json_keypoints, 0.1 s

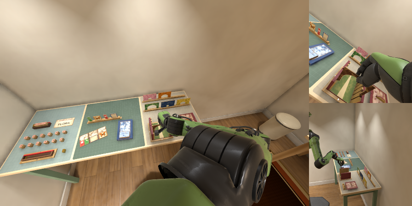R 332 -325 185, 9 -6 -99, 87 -48 10, 0, tips 15 40 124, 23 53 125, 6 52 125, -10 43 56. Base. Head -43 49. Camera 107 -53 784, 48 -45 -76, -68 -73 0
{"arm": {"points": [321.5, -318.5, 303.9, 323.3, -320.4, 183.5, 340.7, -330.0, 185.6], "thumb": [14.9, 40.0, 123.6], "index": [23.1, 53.1, 124.9], "middle": [5.7, 52.2, 124.6], "ring": [-10.3, 43.3, 56.1]}, "base": [0.0, 0.0, 0.000], "head": [-0.754, 0.856]}

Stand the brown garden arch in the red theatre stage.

{"arm": {"points": [317.7, -325.6, 297.4, 321.7, -323.6, 177.0, 339.1, -333.2, 179.1], "thumb": [15.4, 54.0, 118.4], "index": [22.0, 45.9, 122.3], "middle": [5.4, 46.0, 121.5]}, "base": [0.0, 0.0, 0.001]}
